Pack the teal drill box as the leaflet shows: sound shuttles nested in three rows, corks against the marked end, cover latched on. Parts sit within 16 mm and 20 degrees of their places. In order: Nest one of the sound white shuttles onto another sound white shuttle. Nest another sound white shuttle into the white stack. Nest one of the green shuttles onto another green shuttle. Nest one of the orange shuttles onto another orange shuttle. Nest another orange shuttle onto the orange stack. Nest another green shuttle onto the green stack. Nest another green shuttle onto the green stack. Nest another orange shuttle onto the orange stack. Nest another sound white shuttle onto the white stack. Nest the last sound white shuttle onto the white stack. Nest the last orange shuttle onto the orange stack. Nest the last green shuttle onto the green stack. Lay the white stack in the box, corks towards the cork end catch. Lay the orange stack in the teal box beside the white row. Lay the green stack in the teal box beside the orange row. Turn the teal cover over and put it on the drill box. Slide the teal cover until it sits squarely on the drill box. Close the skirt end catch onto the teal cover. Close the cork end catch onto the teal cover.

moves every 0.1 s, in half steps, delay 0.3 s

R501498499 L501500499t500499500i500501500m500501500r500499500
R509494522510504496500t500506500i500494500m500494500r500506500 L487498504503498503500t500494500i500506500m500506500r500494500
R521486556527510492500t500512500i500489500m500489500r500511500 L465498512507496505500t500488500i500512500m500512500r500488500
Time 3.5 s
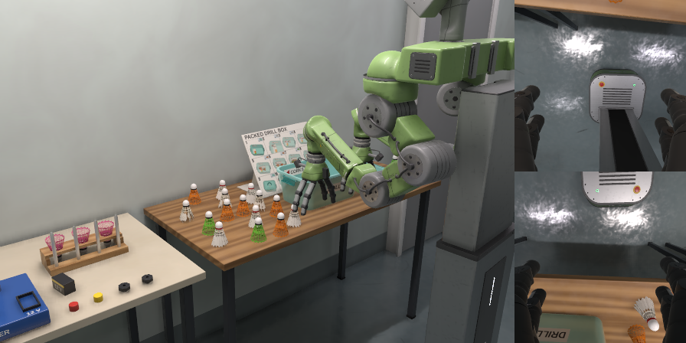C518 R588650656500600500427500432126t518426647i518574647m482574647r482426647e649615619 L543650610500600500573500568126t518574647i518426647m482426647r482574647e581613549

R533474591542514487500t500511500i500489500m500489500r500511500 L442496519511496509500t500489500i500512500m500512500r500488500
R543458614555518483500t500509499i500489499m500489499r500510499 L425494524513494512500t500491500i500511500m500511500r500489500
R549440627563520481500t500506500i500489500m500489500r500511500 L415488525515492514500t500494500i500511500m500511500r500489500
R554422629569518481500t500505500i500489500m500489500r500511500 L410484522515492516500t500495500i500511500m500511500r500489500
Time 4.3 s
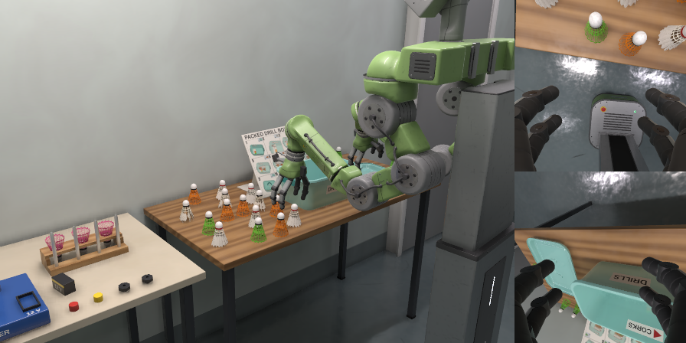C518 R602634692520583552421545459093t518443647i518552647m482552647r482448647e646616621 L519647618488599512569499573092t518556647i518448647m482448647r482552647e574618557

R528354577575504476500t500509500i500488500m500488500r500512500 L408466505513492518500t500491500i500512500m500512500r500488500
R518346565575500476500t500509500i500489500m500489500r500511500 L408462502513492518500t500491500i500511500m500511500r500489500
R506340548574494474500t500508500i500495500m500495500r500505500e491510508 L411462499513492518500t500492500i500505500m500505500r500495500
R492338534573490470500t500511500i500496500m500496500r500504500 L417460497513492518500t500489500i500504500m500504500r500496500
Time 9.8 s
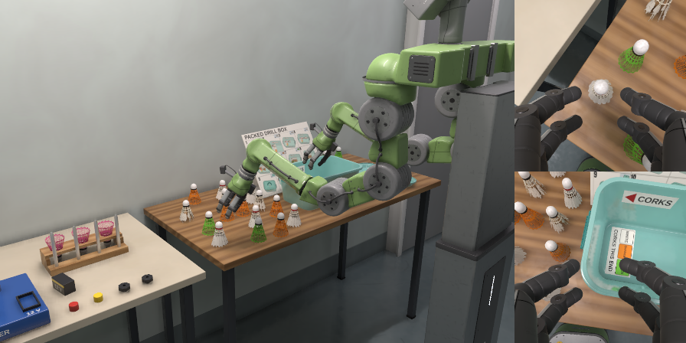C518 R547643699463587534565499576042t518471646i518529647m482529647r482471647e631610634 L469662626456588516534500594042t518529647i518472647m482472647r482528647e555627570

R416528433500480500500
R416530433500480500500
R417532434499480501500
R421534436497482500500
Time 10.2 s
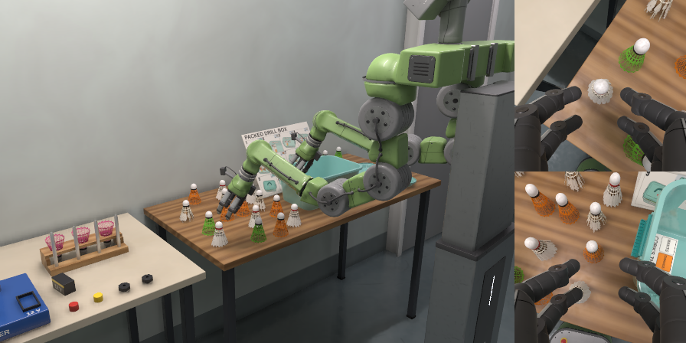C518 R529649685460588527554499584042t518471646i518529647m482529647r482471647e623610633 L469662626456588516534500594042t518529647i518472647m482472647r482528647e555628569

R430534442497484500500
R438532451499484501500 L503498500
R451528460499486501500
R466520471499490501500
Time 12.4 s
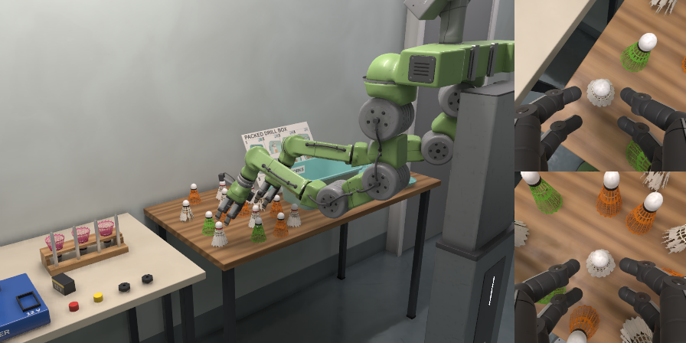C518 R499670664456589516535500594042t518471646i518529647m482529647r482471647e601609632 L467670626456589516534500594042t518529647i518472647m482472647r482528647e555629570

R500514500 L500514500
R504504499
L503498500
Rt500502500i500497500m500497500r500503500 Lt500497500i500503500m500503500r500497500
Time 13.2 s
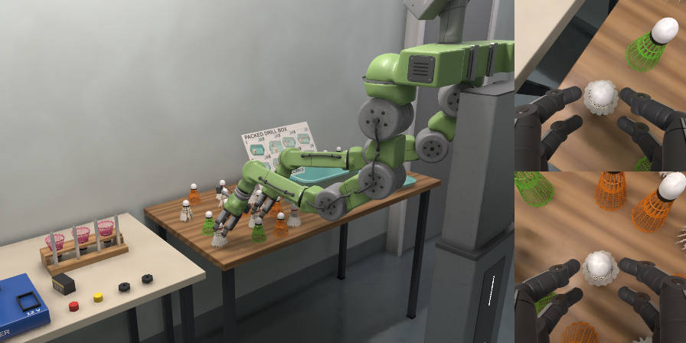C518 R497680665456588516535500594040t518472646i518528647m482528647r482472647e598611633 L465680627456588516534500594039t518527647i518473647m482473647r482527647e554631570

Rt500505498i500490496m500492497r500508497 Lt500492496i500513495m500512495r500488495
Rt500509496i500484493m500488494r500512494 Lt500488495i500518493m500516494r500484494
Rt500512495i500484493m500487494r500514494 Lt500489496
R503494500t500513495i500484494m500490496 L503494500t500489496
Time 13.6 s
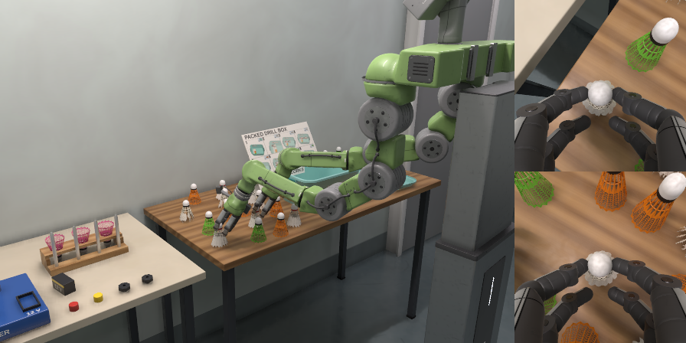C518 R497680665456588516535500594023t518480647i518519647m482516646r482483646e598611633 L465680627456588516534500594022t518519646i518481647m482483646r482517646e554631570

R503480500r500505499 L503480500
R506462500 L507460499
R514444495 L523444496
R527432492 L543438494
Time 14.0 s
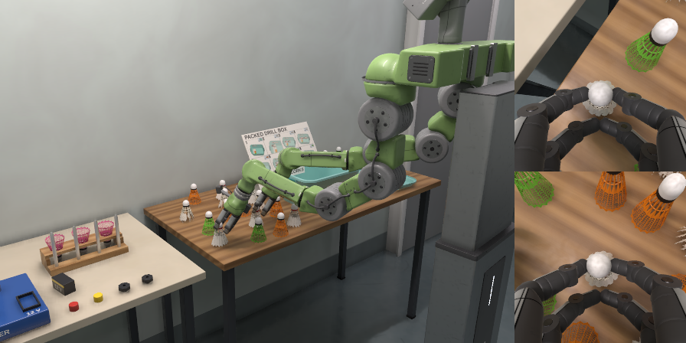C518 R497679665456588516535500594020t518481646i518517646m482506642r482494642e598611633 L465679627456588516534500594020t518518646i518482646m482494642r482506642e554631570

R542418487 L563428492
R556412485 L576422492499502501500
R571418480 L574424493
R581434476 L566434492
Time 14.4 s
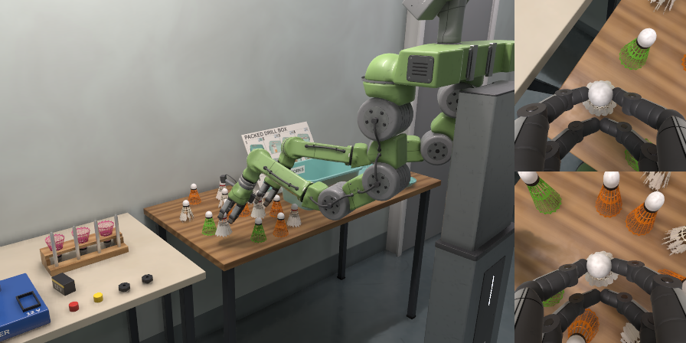C518 R500667664456588516534500594020t518482646i518517646m482506642r482494643e602610632 L470668626456588517535499594020t518518646i518482646m482494642r482506642e556630569

R592464474 L553448496
R598490472e584526476 L540460497
R594508473 L523478498
R582514475 L510492499
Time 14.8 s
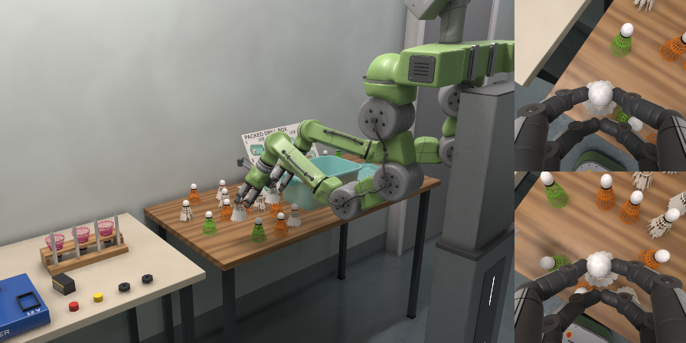C518 R515652659455588516534500594020t518482646i518517646m482506642r482494643e614609628 L485653625455588517535500594020t518518646i518482646m482494642r482506642e564628565

R566514481 L503498500499502499500
R552514486
R530508492
hold
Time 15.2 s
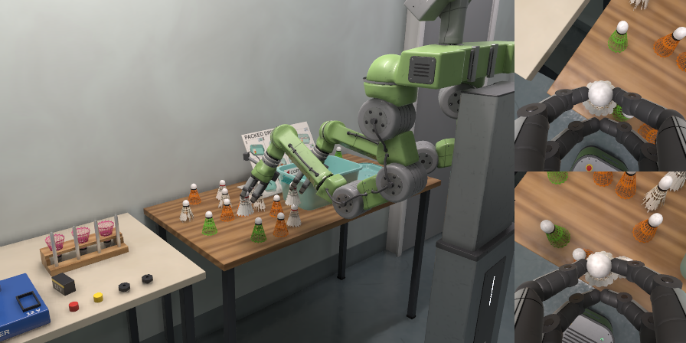C518 R534653654455588516535500594020t518482646i518517646m482506642r482494643e632614623 L489649624456588517535500593020t518518646i518482646m482494642r482506642e565627565

Re494530503
R501500499
hold
hold
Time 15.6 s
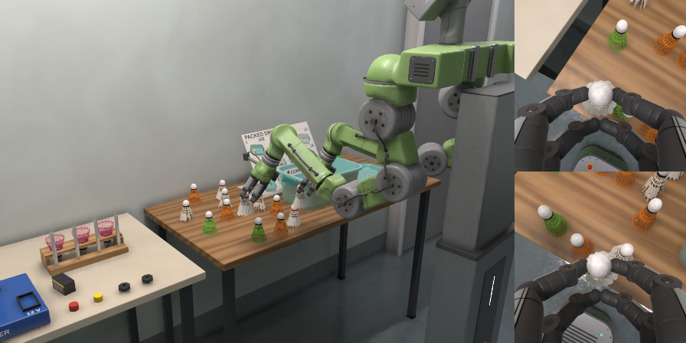C518 R539654653456588516535500594020t518482646i518517646m482506642r482494643e639615621 L489649624456588517536500593020t518518646i518482646m482494642r482506642e565627565

hold
hold
R503500497
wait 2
R501500499
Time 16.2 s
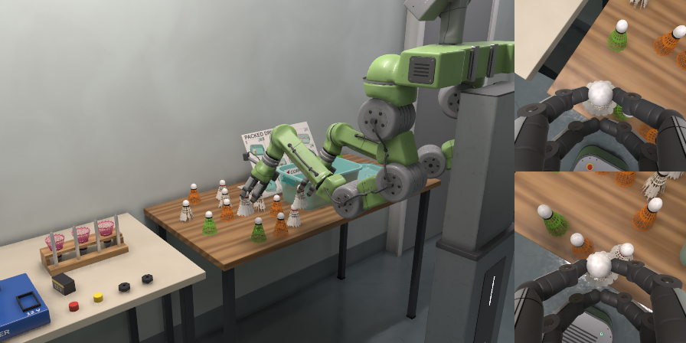C518 R539654653456588516535500594020t518482646i518517646m482506642r482494643e638617621 L489649624456588517536500593020t518518646i518482646m482494642r482506642e565627565

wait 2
R497500521
R490504543
R485512561
R486520566
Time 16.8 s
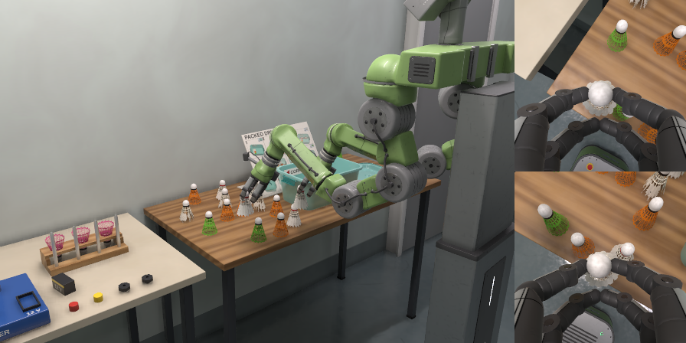C518 R539655653456588516534500594020t518482646i518517646m482506642r482494643e638617621 L489649624456588517536500593020t518518646i518482646m482494642r482506642e565627565

R490540552
R494558529
R499562511
R503552503
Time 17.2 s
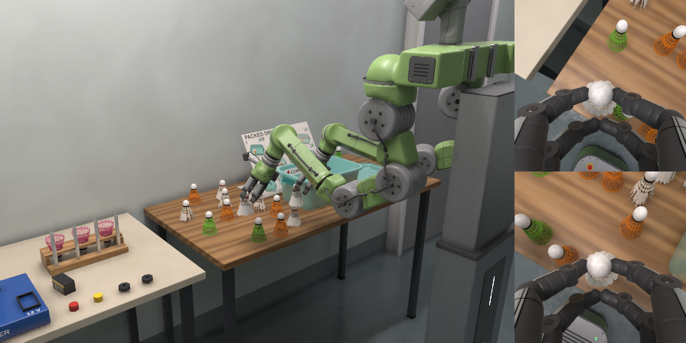C518 R535658665456589516534500594020t518482646i518517646m482506642r482494643e633617625 L488649625456588517536500593020t518518646i518482646m482494642r482506642e565627565

R503540497
R503528497t500509497i500488497m500496499
R501514499t500503499i500496499m500499500r500501500
Rt500499500i500500499m500501500r500499500e503514500
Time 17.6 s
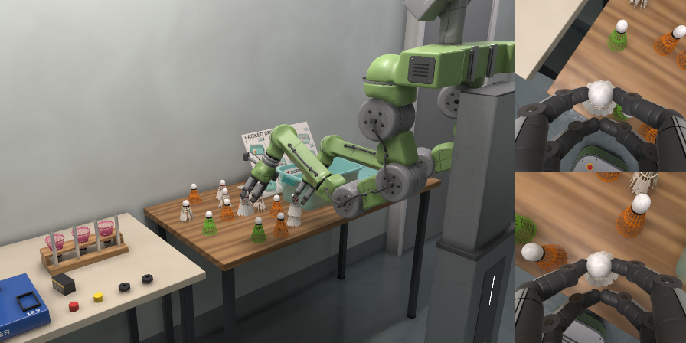C518 R535671668456589516535500594020t518482646i518517646m482506642r482494643e632620626 L489649624456588517536500593020t518518646i518482646m482494642r482506642e565627565

Rt500498500i500501500r500499500
Rt500498500i500501500m500502500r500498500
Rt500498500i500502500m500502500r500497500
Rt500495500i500505500m500509501r500491501
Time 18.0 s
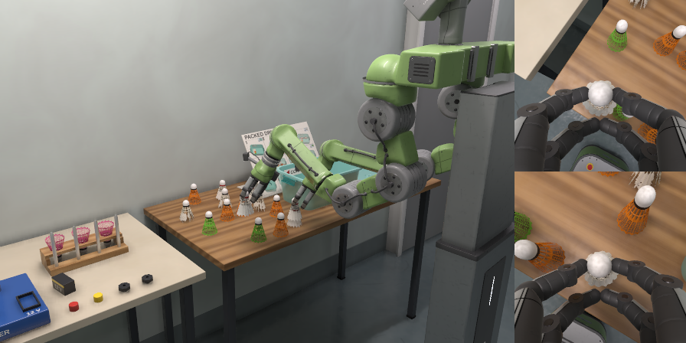C518 R535673668456588516535500594023t518480646i518519646m482507643r482493643e633622626 L488649624456588517536500593020t518518646i518482646m482494642r482506642e565627565

Rt500491500i500509500m500517503r500484503
Rt500494500m500517503r500484503
Rm500512502r500488502
Rm500507501r500493501
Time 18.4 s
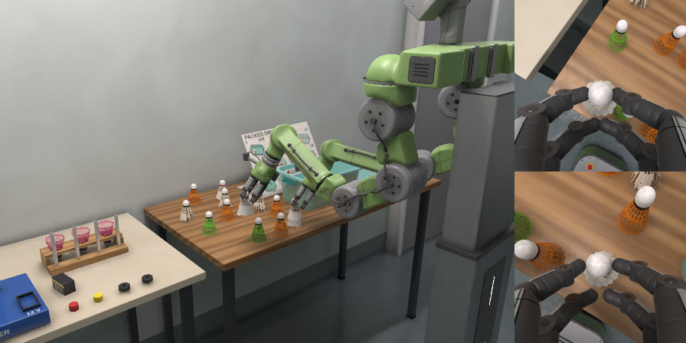C518 R535673668456588516535500594030t518476646i518522646m482512643r482487644e633622626 L489649624456588517536500593020t518518646i518482646m482494642r482506642e565627565

hold
R504496499 L500498494
R506480497 L491492481
R509464495r500499500 L480484462
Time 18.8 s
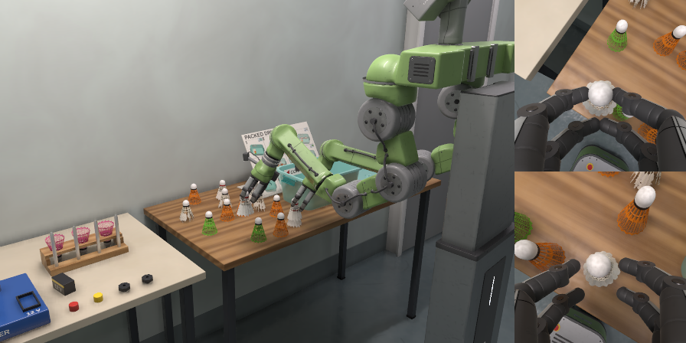C518 R535673668456588516535500594041t518471646i518528647m482527646r482473646e633622626 L488649624456588517536500593020t518518646i518482646m482494642r482506642e565627565

R502454487501508499500e497492497 L468478446
R490456477501516499500e486492496 L463474437
R471470467503526497500 L459474430
R458486462503528495500 L456472427
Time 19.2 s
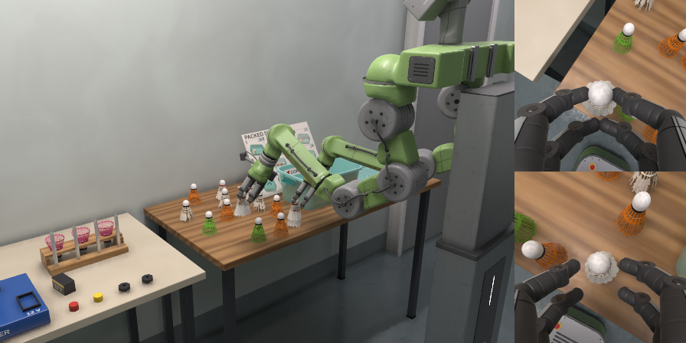C518 R536669667456588516535500594041t518471646i518529647m482528646r482472646e633621626 L485647619456588517536500593020t518518646i518482646m482494642r482506642e565627564

R453494459500506492500 L460476431
R453492459498478491500 L465476443
R454494461498464491500 L474480453
R455492462498462491500 L481484463
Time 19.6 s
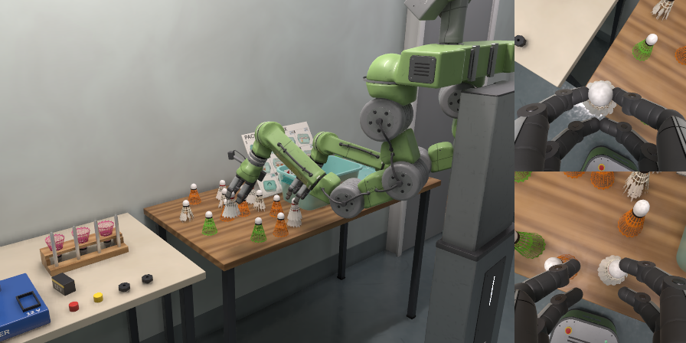C518 R529663661462589525550497587042t518471646i518529647m482528646r482471646e628619624 L476642605456588517536500593020t518518646i518482646m482494642r482506642e562624561

R455494462495462491500 L491490481
R454492461495462491500 L499496493
R454492461495460491500
R454492463495462491500 L503498500500498500500
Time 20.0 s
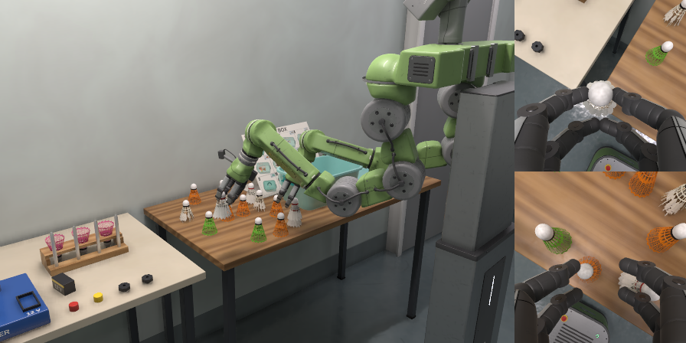C518 R519662652464592514527496596042t518471646i518529647m482528646r482471646e617615625 L470639596456588517536500593020t518518646i518482646m482494642r482506642e559623559

R459494467496466493500
R465494470497470494500
R473496476497476494500
R478494482499482496500
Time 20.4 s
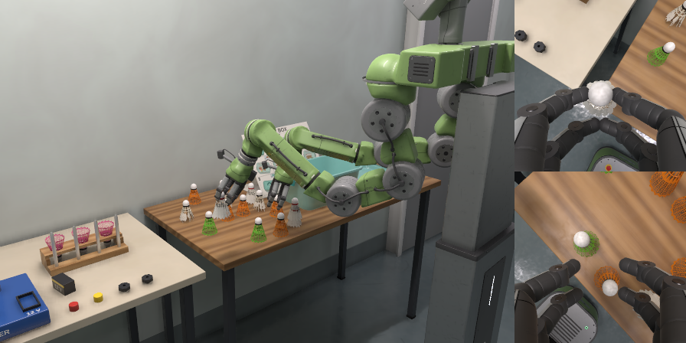C518 R509662644469595502500498600042t518471646i518529647m482528646r482471646e605609627 L470638595456588517536500593020t518518646i518482646m482494642r482506642e559622559

R491496490499490499500
hold
hold
hold
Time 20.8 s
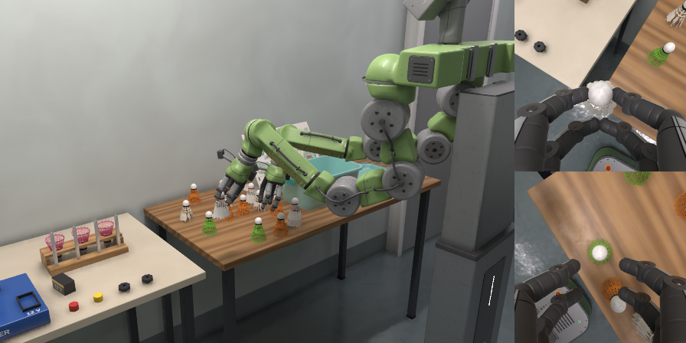C518 R503661639473596496483500599042t518471646i518529647m482528646r482471646e596604627 L470638595456588517535500594020t518518646i518482646m482494642r482506642e559622559

R503498500
hold
hold
R503498500 L503498500
hold
